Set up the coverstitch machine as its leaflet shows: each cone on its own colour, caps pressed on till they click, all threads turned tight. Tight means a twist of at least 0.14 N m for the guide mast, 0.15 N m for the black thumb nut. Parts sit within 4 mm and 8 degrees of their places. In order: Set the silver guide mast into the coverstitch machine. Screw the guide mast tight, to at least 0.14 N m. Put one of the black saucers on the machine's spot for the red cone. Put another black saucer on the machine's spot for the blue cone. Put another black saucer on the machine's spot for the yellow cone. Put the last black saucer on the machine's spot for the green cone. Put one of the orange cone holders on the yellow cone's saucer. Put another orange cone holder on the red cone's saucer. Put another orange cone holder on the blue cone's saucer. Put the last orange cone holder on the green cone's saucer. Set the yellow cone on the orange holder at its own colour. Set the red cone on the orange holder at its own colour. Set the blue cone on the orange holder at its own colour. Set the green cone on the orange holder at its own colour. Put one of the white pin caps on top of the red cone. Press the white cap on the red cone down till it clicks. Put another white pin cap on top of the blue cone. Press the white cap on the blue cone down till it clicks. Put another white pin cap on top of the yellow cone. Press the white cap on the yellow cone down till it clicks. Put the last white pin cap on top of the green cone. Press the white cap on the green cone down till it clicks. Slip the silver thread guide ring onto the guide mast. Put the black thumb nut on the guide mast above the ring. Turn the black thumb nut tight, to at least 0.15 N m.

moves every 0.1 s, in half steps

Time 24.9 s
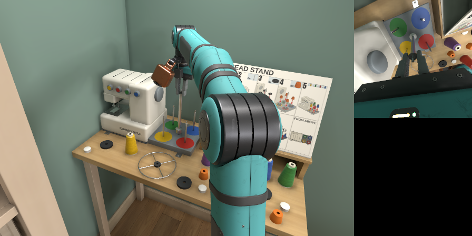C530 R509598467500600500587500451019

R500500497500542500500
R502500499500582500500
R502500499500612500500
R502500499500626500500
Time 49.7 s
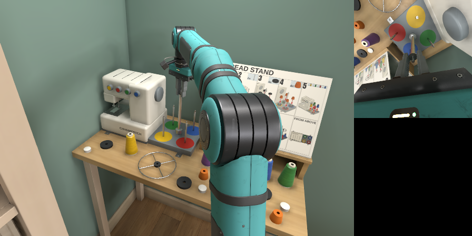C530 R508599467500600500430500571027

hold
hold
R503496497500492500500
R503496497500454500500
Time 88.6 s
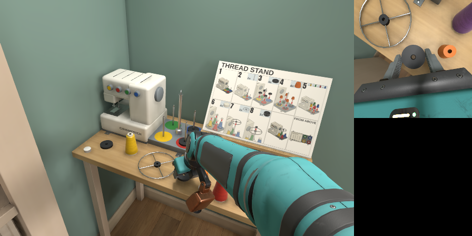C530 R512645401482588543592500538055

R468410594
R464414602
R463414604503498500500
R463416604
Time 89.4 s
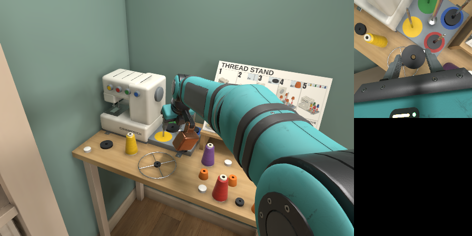C530 R499616436482589542592500540055

R461426605
R463462607
R464502605
R472542580
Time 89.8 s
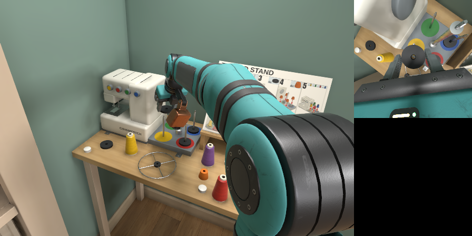C530 R493608455481589542591500541055

R484558548
R493546517
hold
hold
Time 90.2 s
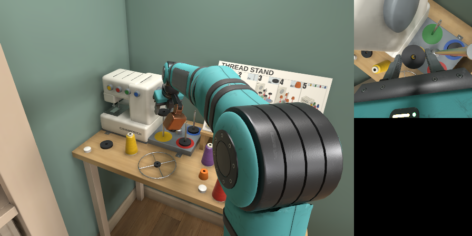C530 R490616461480588543591500541055

hold
R502498499
hold
R502500499
R502504496
R502510496
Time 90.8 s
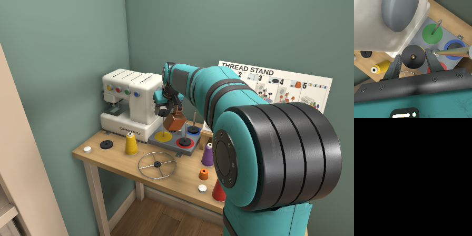C530 R490617461480588543591500541055

R502516496
R502520499
R502522499
R500528497
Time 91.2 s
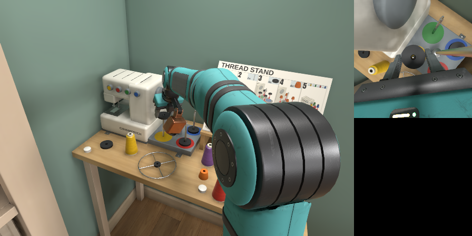C530 R490621461480588543591500541055

R500534497
R502556499
R502574499
R502590496
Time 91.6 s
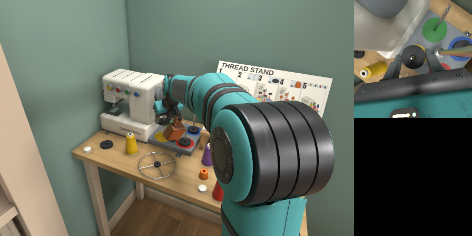C530 R490630461480588543591500541055

R500592497
R500582497
R500566497
R502538496
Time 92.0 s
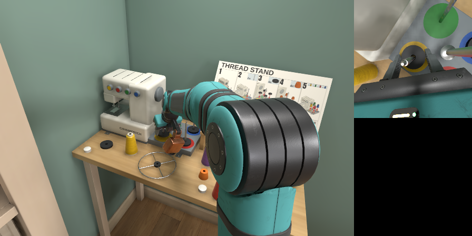C530 R490645461480588543591500541055

hold
hold
hold
R502498499499500498510
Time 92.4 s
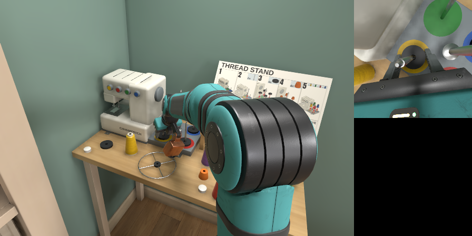C530 R490647461480588543591500541055

hold
hold
hold
R499494498
R499470498
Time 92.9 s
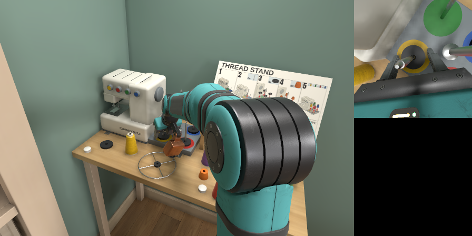C530 R490647461481588543591500541065

R500444494
R496416471498496501500
R493408443496494498503
R482424409492488497500
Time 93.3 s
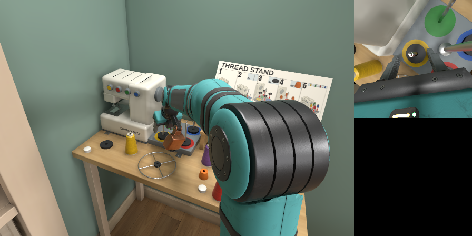C530 R490636457480589541590500543068

R473454386486484493500
R455478378481478490500
R436488386478474487500
R408490421480472486500
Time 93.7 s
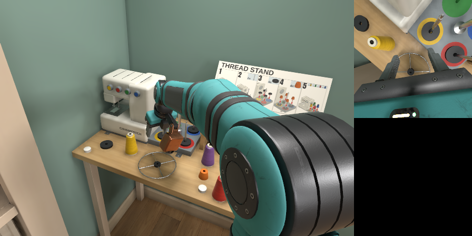C530 R483630438481593531585500552068

R386492464480472486500
R375492502482476489500
R372494526484480490500
R374496538488484492500
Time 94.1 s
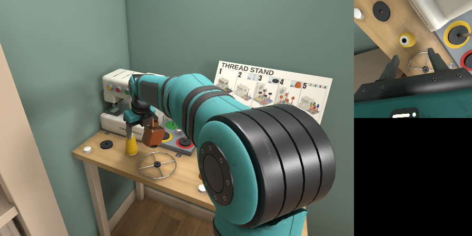C530 R463629436485597518577500564068

R376504544491486492500
R385528544493488495500
R392552543495490497500
R405576540497492497500
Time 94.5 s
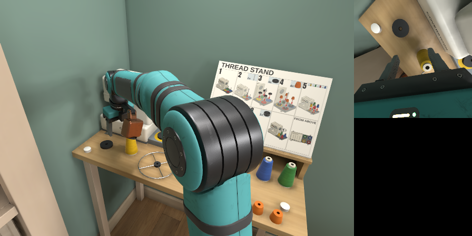C530 R443633443488599512572500570068

R414588535497494497500
R427582529497494497500
R443568523
R466540513
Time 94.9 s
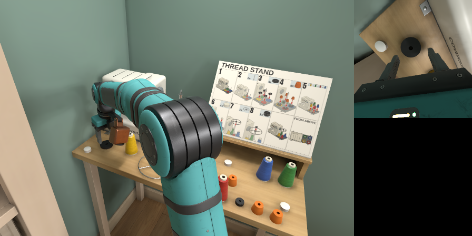C530 R429647449490599510569500572068

hold
hold
hold
hold
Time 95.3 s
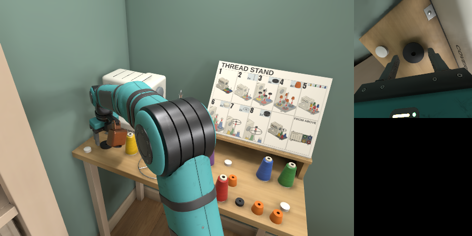C530 R427650450490599510569500572068

R502510499
R502522499
R502530499
R500526497
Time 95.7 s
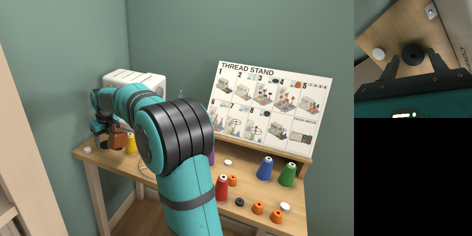C530 R427654450490599510569500572068

R500516497
hold
hold
hold
R502496499500500500481
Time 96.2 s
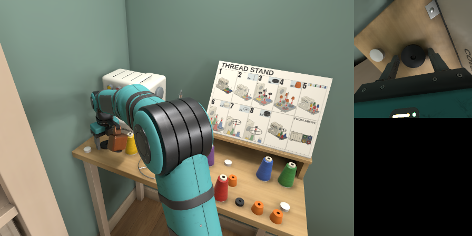C530 R427655450490599510569500572068

hold
hold
hold
hold
R500496497500500500496
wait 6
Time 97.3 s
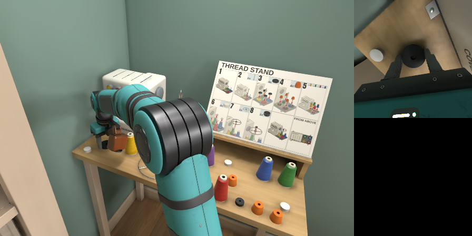C530 R427655450490599509569500572052

R502476496
R506452495
R524420488
R544400480
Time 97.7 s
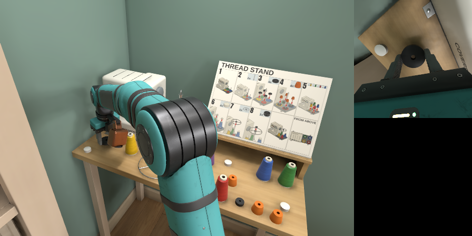C530 R429647449490599510569500572052

R563388472
R576390466
R592406460500502500500
R605424456
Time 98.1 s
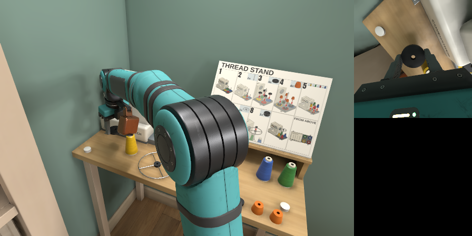C530 R443630443489599510569500572052

R615440456498502501500
R621446459497502503500
R625450471
R626450489494504502500
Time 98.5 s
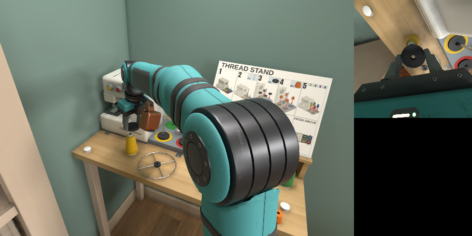C530 R463621438488599509570502571052

R621452520493504504500
R610452550492504507500
R595452576492502507500
R581452594495502507500
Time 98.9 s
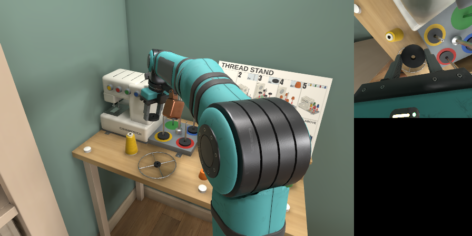C530 R481613447484599504571509570052

R572452604495502507500
R564458611495502507500
R561468616494500505500
R558482619495500504500
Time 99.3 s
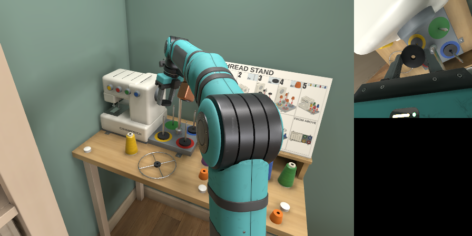C530 R493606466481598500571514569052

R554502617497500505500
R549524608497502505500
R535546581
R522558550
